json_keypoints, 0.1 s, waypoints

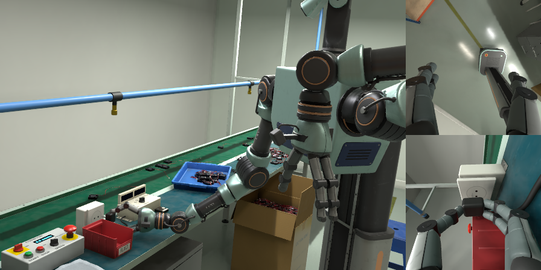R 533 -484 70, 95 -31 1, 0 -3 -100, 33, tips 0 -25 145, 12 25 146, -12 25 146. L 313 326 429, 0 0 -100, 0 -100 0, 126, tips 0 75 145, 12 -74 147, -12 -74 147. Camera 763 975 689, -34 -92 -20, -94 33 7
{"right": {"points": [419.2, -447.2, 68.6, 533.3, -483.6, 96.3, 533.3, -485.0, 42.9], "thumb": [0.0, -25.3, 144.7], "index": [11.5, 25.2, 146.2], "middle": [-11.5, 25.1, 146.2]}, "left": {"points": [313.7, 325.9, 549.4, 313.5, 252.9, 429.4, 313.5, 399.0, 429.4], "thumb": [0.0, 75.1, 145.4], "index": [11.5, -74.1, 146.5], "middle": [-11.5, -74.1, 146.5]}}

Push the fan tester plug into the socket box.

{"right": {"points": [431.1, -449.3, 65.8, 545.6, -485.3, 85.2, 545.2, -486.2, 46.0], "thumb": [0.0, 5.8, 130.9], "index": [11.5, -0.9, 137.0], "middle": [-11.5, -1.0, 136.7]}, "left": {"points": [313.8, 326.0, 549.3, 313.7, 253.0, 429.3, 313.7, 399.1, 429.3]}}
